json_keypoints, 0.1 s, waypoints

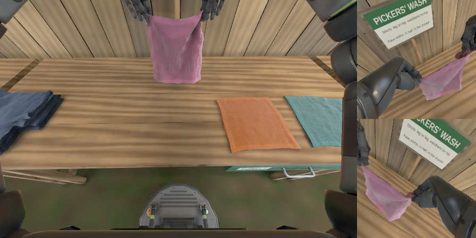R 664 -90 1127, 11 19 -98, 98 13 13, 0, tips 15 44 124, 22 53 126, 7 44 123, -13 47 122, -27 49 109. L 664 107 1126, 8 -36 -93, -98 13 -14, 0, tips 15 -42 124, 22 -53 126, 6 -49 125, -13 -48 121, -28 -49 109. Base. Head 0 47. Camera 148 0 1262, 56 0 -83, 0 -100 0
{"right": {"points": [651.4, -113.4, 1243.6, 654.4, -91.6, 1125.2, 674.0, -88.9, 1127.9], "thumb": [15.5, 43.6, 124.3], "index": [22.3, 52.8, 126.4], "middle": [6.5, 43.9, 122.9], "ring": [-12.6, 46.5, 121.7], "little": [-27.2, 48.5, 109.3]}, "left": {"points": [654.3, 149.5, 1237.8, 654.4, 108.2, 1124.7, 674.0, 105.5, 1127.4], "thumb": [15.2, -41.7, 124.1], "index": [21.5, -52.8, 126.4], "middle": [5.7, -48.5, 124.9], "ring": [-12.8, -47.5, 121.2], "little": [-28.0, -49.1, 109.3]}, "base": [0.0, 0.0, 0.000], "head": [-0.001, 0.822]}

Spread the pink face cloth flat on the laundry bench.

{"right": {"points": [668.5, -115.2, 1243.9, 672.2, -93.3, 1125.5, 691.8, -90.9, 1128.3], "thumb": [20.4, 82.1, 101.4], "index": [17.7, 26.5, 112.5], "middle": [5.4, 39.0, 119.5], "little": [-27.1, 48.5, 109.4]}, "left": {"points": [671.9, 147.5, 1238.4, 672.3, 106.4, 1125.3, 691.9, 103.7, 1128.1], "thumb": [20.3, -80.2, 101.4], "index": [18.6, -26.4, 113.0], "middle": [4.9, -38.3, 119.4], "ring": [-12.7, -48.3, 121.6], "little": [-27.9, -49.3, 109.3]}, "base": [-14.9, 2.0, 0.000], "head": [0.001, 0.821]}
